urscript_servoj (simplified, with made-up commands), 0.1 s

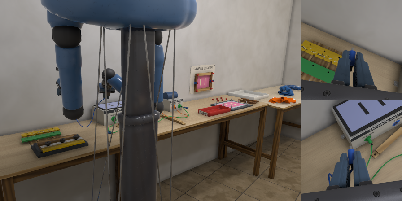R joints -33 -10 136 -35 -95 -139, 440 -130 1039, 67 -24 -71, -35 -94 0, 13. L joints -22 12 116 -25 -89 -152, 590 110 1066, 69 17 -70, 25 -97 1, 13. Torso joints 737. Base. Camera -936 561 1371, 77 -59 -23, -60 -80 1
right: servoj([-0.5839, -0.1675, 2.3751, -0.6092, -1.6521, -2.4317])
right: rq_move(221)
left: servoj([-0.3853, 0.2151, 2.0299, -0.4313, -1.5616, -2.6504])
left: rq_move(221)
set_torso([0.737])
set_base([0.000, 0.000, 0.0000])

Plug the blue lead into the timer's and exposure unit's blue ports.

right: servoj([-0.5747, -0.1040, 2.3406, -0.6027, -1.6724, -2.4652])
right: rq_move(254)
left: servoj([-0.2870, 0.1640, 2.1413, -0.4159, -1.6143, -2.6999])
left: rq_move(254)
